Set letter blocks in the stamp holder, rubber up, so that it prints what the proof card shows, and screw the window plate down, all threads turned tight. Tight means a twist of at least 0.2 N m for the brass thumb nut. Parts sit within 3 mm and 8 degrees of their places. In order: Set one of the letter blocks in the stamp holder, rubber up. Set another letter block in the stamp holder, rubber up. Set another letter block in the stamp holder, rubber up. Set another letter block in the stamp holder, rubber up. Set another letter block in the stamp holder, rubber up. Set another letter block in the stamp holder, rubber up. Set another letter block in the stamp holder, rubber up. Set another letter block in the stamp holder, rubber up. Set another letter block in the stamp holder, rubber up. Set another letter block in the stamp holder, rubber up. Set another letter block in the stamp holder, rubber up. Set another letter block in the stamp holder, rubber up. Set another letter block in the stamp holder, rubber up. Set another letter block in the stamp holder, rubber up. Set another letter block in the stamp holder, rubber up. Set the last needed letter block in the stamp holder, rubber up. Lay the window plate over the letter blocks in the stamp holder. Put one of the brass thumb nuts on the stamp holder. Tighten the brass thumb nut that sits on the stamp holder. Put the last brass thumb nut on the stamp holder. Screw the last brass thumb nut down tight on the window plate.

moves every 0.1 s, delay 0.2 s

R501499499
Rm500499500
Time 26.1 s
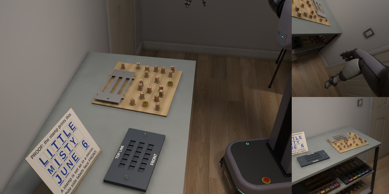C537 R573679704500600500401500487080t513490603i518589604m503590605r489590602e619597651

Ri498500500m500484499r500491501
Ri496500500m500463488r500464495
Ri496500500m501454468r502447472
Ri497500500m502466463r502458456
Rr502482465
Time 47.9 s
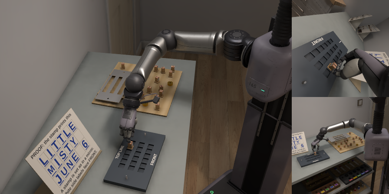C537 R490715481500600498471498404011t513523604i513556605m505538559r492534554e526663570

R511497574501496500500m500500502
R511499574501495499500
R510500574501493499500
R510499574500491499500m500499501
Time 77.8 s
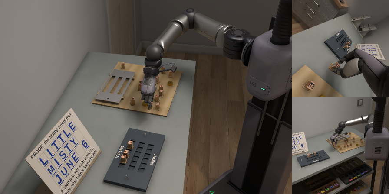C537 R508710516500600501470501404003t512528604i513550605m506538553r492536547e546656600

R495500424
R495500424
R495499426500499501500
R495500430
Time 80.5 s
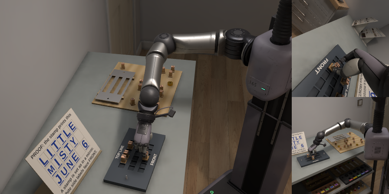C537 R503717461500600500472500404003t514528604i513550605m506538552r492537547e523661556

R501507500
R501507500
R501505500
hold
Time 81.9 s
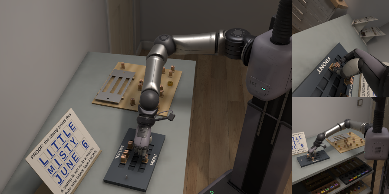C537 R503721461500600498471499404005t513527604i513550605m506538552r492537547e523662556

Rt501500500i500499500
Rt500499500i500502500
Rt501498500i500503500
Rt500497500i500504500
hold
Rm500499503r500499502
Ri500501500m500499505r500498505
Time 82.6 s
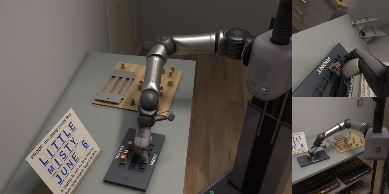C537 R503721461500600499471499404010t513524605i513554605m506538552r492537547e523662556

R502493500m500500505r500498505
R502481502500499500500i500501500m499500506r500499505
R508474515500492500500r500499504
R516477536500481500500m500499503
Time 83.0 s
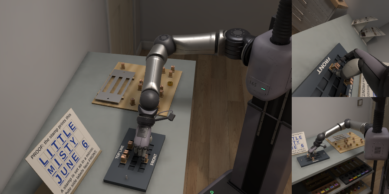C537 R503719461500600498471499404010t513523605i513556605m506537558r492534552e523661556

R524485555500471500500m500500502e513499552
R527492565500465500500r500500501
R527497570500461500500
R524498571501459500500
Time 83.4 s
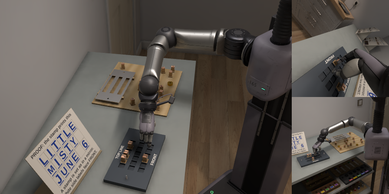C537 R508713475500600499494499400010t513523605i513556605m505536562r492534555e525659567

R521499572501456500500t499500500
R517499572501454500500
R513499573500452499500
R507499574500449499500
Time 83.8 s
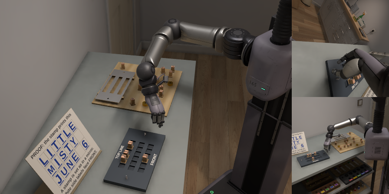C537 R516713500500600500544500410011t513523605i513556605m505536562r492534556e533658585

R502499570501450499500
R498499562501454500500
R496503547501464500500
R496509530501477500500
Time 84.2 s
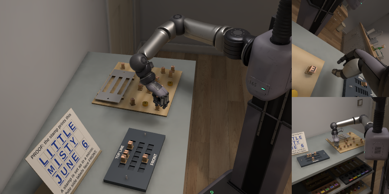C537 R518712526500600499587500451011t512523605i513556605m505536562r492534556e539657593

R498511515501488500500
R499508506
R500504501501498500500
hold
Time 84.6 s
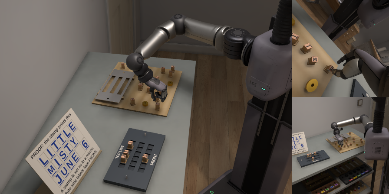C537 R517715536500600499597500476011t512523605i513556605m505536562r492534556e540657594

hold
hold
R500503500
R499508501
R499512501
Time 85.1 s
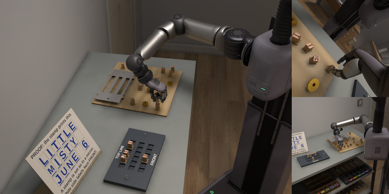C537 R517716537500600500597500477011t512523605i513556605m505536562r492534556e539657594

R500512501
R501509500
R501506499
R501503499
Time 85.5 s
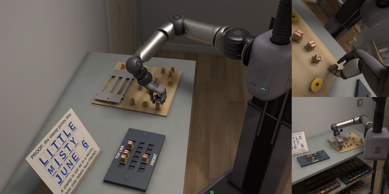C537 R517720537500600500597500477011t512523605i513556605m505536562r492534556e539658593

hold
hold
hold
Rt500505500i500495500
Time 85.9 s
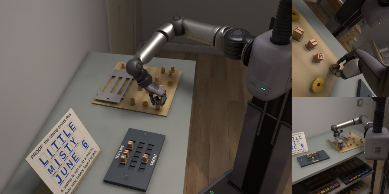C537 R517721537500600500597500477011t512523605i513556605m505536562r492534556e539658593

hold
Rt500505500i500495500
Rt500505500i500494500
Rt500503499i500496499
Rt501508497i501491497m500500498r500500498
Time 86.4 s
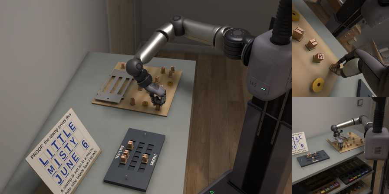C537 R517721537500600500597500477005t512527605i513552606m505536562r492534556e539658593

Rt502514495i503487495m500500497
Rr500500497
R501493500t501515495i502486495m500500497
R501481499r500500498
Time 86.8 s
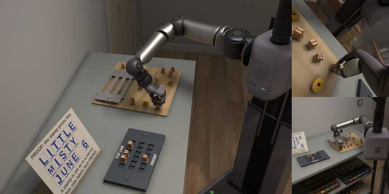C537 R517721537500600500597500477003t513528604i514550606m505536560r492534553e539658593

R497466494500507500500t502515495m500500497r500500498
R489455483500519500500r500500498
R481451472500533500500
R474455463500544500500m500500498r500500498
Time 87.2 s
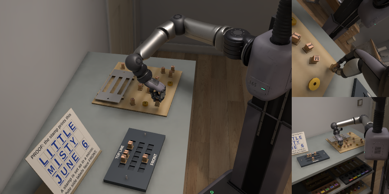C537 R516714536500600500596500473003t512528604i513550605m505537557r492534551e539657594

R471460458500550500500
R470464456500553500500
R471467455500554500500m500501498r500501498
R472470454499554500500
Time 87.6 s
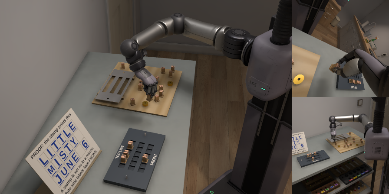C537 R506698523500600501569501427003t512528604i513550605m505537555r492534549e538655592

R473474454499554500500
R474477453499554501500e488499485
R475481453500554501500r500501500e486499479
R477486452500554501500e483499472
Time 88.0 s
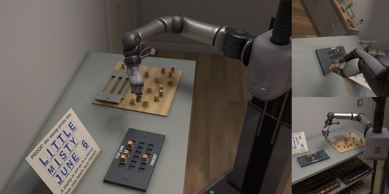C537 R495687505501600501500501400003t512528604i513550605m505538553r492535547e534653587

R478492451499554501500
R480498450499554501500
R482505450500554502500
R485513449500555502500
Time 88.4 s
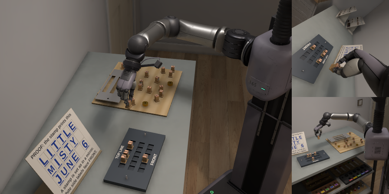C537 R488683490502600501445501416003t512528604i513550605m505538553r492536547e530652579

R489523449501555502500e486498424
R493534448501554502500e493507418
R497545450501550502500e501516415
R502553455501544502500
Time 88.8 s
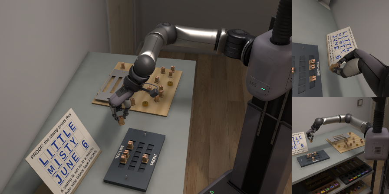C537 R482690470502600500403502477003t512528604i513550605m505538553r492536547e522650549

R505553465501534502500
R506548476501523501500
R505538487500514501500
R504528494
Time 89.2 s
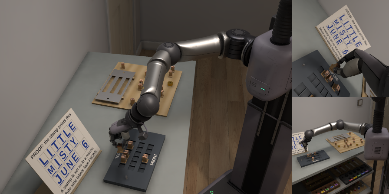C537 R482706457501600500402501519003t512528604i513550605m505538553r492536547e525656528

R502518499
R501509500
R501503500
hold
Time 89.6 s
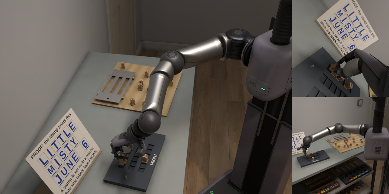C537 R483717455500600500404500528003t512528604i513550605m505538553r492536547e528661520

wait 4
R501498501
hold
hold
hold
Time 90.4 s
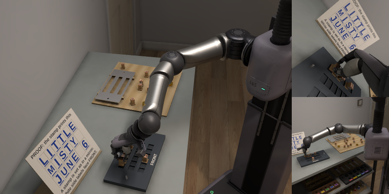C537 R482717455500600500404500528003t512528604i513550605m505538553r492536547e528661521

R502501499500502502500
R502503499501504504500
R502505499501503504500
R501506500
R501507500e501507499
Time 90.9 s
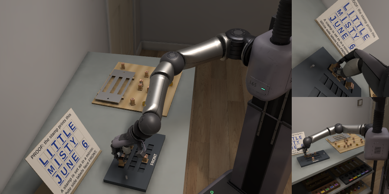C537 R483717455499600500404498530003t512528604i513550605m505538553r492536547e528661520

R501507500
hold
R501502500
hold
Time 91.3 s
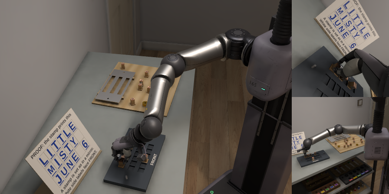C537 R482720455497600501405496531003t512528604i513550605m505538553r492536547e529663519

hold
R502499500
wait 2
Rt503511497i502489496
Rt501504499i501496499
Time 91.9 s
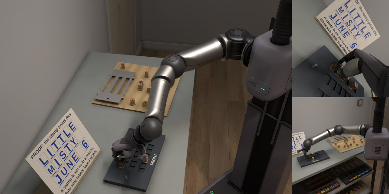C537 R483721455497600501405496531003t512528604i513550605m505538553r492536547e529664519

Rt500499500i500501500
Rt499498500i499502500
Rt499497500i499503500
Rt500496500i500504500
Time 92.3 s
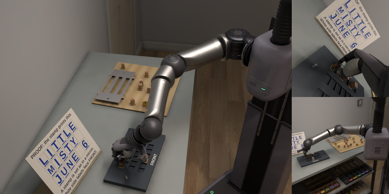C537 R483721455497600501405496531005t513527604i513552606m505538553r492536547e529664519

Rt500497500m500500501r500500501
R501499500m500498503r500499504
Rm500499506r500499504
Rm500500504r500499505
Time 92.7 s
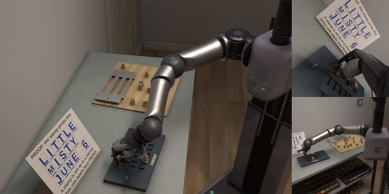C537 R483721455497600501405496531011t512523604i513556606m505537554r492536548e529664519

R501497500m500500503r500499504
R501485500m500500502r500499503
R500474505500498500500t501500500m500500502r500500502
R497474526500490500500m500500502
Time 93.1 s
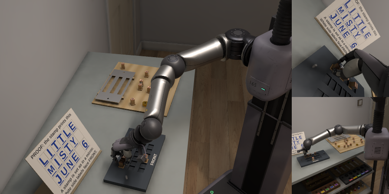C537 R482720455497600501405496531011t512523604i513556606m505536559r492534554e529664519

R497482550500480499500m500500502e479491572
R507492567500474499500m500500502
R520496572500472499500
R534498570500473498500
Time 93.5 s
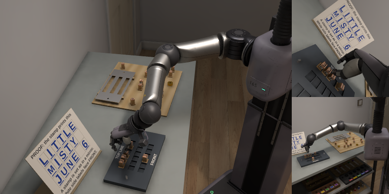C537 R482713469497600500401497512011t513523604i513556606m505536561r492534555e523659540

R541498567500474498500
R546499564501475498500
R547499562501477498500
R545500556501479498500
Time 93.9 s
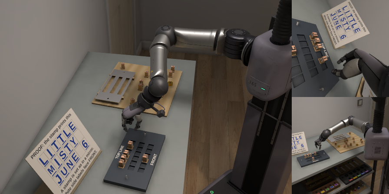C537 R492712491498600499402498483011t513523604i513556606m505536562r492534555e525657566

R540500548501482498500
R531500535500486499500
R522500524500490499500
R512500513
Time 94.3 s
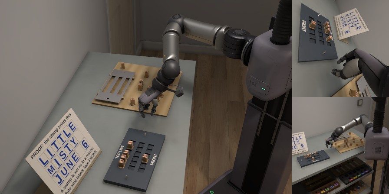C537 R509712512499600500410499457011t513523604i513556606m505536562r492534555e542657596

hold
hold
hold
hold
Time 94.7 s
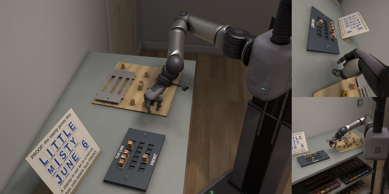C537 R512712515500600500412500453011t513523604i513556606m505536562r492534555e546657600

hold
hold
R500500499
hold
R500500499
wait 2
B497497500
B489490500
B477479500
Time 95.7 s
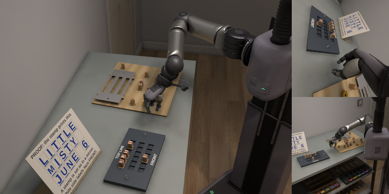C537 R511712515500600500412500453011t513523604i513556606m505536562r492534555e546657601

R501499504500500500500 B467470500
B462464500
R501499502 B461463500
B463465501
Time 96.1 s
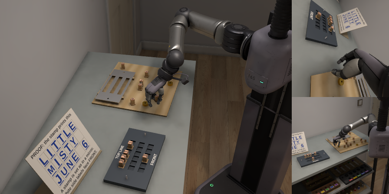C537 R514712533500600500412500453011t513523604i513556606m505536562r492534555e548657618

B470472501
B480481500
B491492500
hold
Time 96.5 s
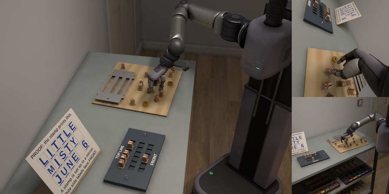C537 R516712551500600500412500453011t513523604i513556606m505536562r492534555e550657634

hold
hold
hold
hold
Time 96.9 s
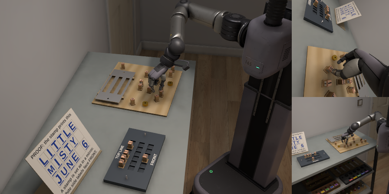C537 R516712551500600500412500453011t513523604i513556606m505536562r492534555e550657636

hold
hold
R501501498
R501504499
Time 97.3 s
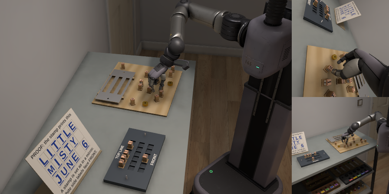C537 R516712552500600500412500453011t513523604i513556606m505536562r492534555e550657637

R501509499
R501513499
R501517499
R501518499
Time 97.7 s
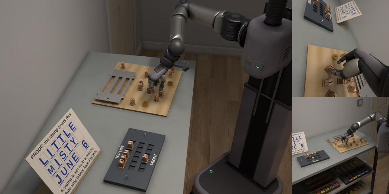C537 R516715552500600500412500453011t513523604i513556606m505536562r492534555e549657636

R500515499
R500510499
hold
R501502499
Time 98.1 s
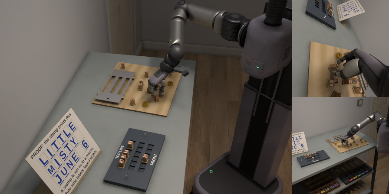C537 R516720551500600500412500453011t513523604i513556606m505536562r492534555e549658635

hold
hold
hold
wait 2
R501499499
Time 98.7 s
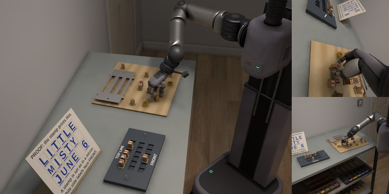C537 R516721551500600500412500453011t513523604i513556606m505536562r492534555e548658635

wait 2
Rt500505500i500494500
hold
Rt500505500i501493500
Rt500505500i501493500
Rt500504499i501493498
Rt501510496i502489495m500500498r500500498
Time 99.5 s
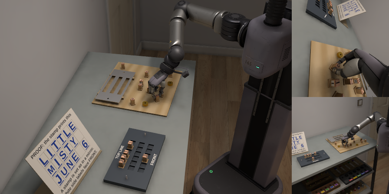C537 R516721551500600500412500453005t513526605i513551606m505536562r492534555e548658635

Rt501515494i502485493m500500497
Ri502487495r500500497
R501493499i502486495m500500497
R501481499r500500498
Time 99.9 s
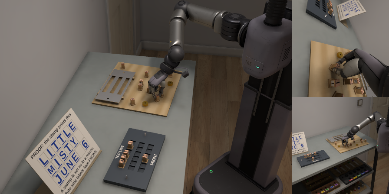C537 R516721551500600500412500453003t513527604i513549605m505536560r492534554e548658635

R495471490500502501500t502514496m500500497r500500498
R486468475500506501500
R476475458500509500500m500500497r500500498
R469486445500512500500
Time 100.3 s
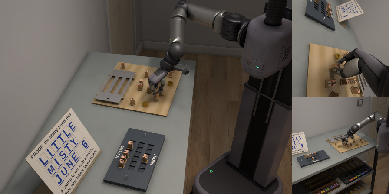C537 R516716551500600500412500453003t512527604i513550606m506536557r492534551e548657635

R467494437500514500500m500500498r500501498
R468498433500515500500e464498424
R471499432500517501500
R475500431500518501500m500501499r500501499
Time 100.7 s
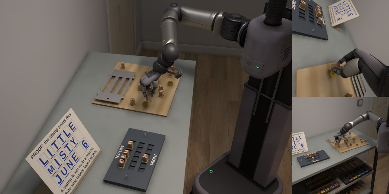C537 R505710533500600500406500466003t513527604i513550606m506537554r492534549e534655617

R480499430500521501500
R487499428500523501500
R497499430500525501500e511506409
R510500435500527501500e523510413
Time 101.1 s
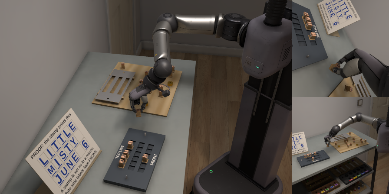C537 R495710509501600500401501487003t513527604i513550606m506537553r492536548e527654587

R517504449500524501500
R518511466499518501500
R513517482499511501500
R507518493
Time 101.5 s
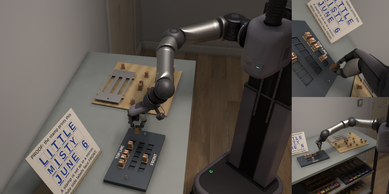C537 R496710485501600501402500519003t513527604i513550606m506538553r492536548e533657556

R503514499
R501508500
hold
hold
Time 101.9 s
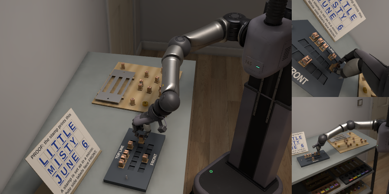C537 R500716481500600500404500528003t513527604i513550606m506538553r492536548e537660548

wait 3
R501499501
hold
R502498501
hold
hold
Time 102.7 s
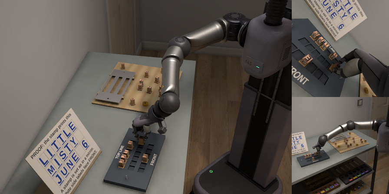C537 R500717481500600500404500528003t513527604i513550606m506538553r492536548e537660548

R501499501
hold
R501501500
R501503499501501501500
R501505499501502501500
R501505500
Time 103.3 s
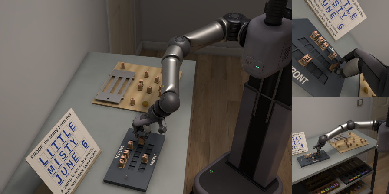C537 R500717481500600500404500528003t513527604i513550606m506538553r492536548e537660549

R501506500
R501506500500500501500
R501505500
R501503500
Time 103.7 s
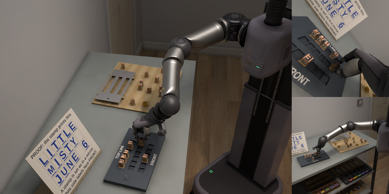C537 R499720481499600501405499530003t513527604i513550606m506538553r492536548e538661547

R501502500
hold
hold
Rt501507498i501493498
